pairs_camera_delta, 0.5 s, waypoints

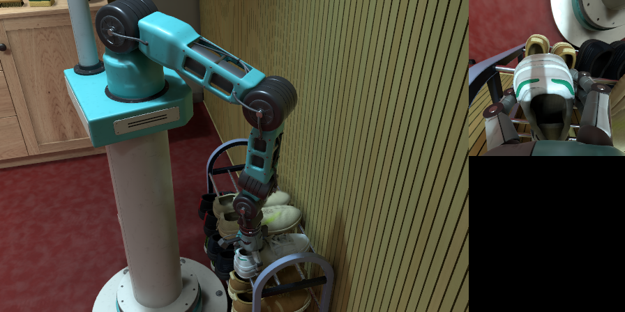R 45 304 1393, 1 82 57, -45 -50 74, 69, tips 0 -46 122, 19 36 123, 0 37 123, -19 37 123. Camera 1471, 0 -82 -57

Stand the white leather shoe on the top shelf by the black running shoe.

position x=+0 y=-14 z=-10 rotation rx=+0.3 ry=+0.4 rz=-0.5 grip=-25 thumb thumb_x=+0 thumb_y=+35 thumb_z=-6 index index_x=+0 index_y=-19 index_z=-3 middle middle_x=+0 middle_y=-20 middle_z=-3 ring ring_x=+0 ring_y=-20 ring_z=-3
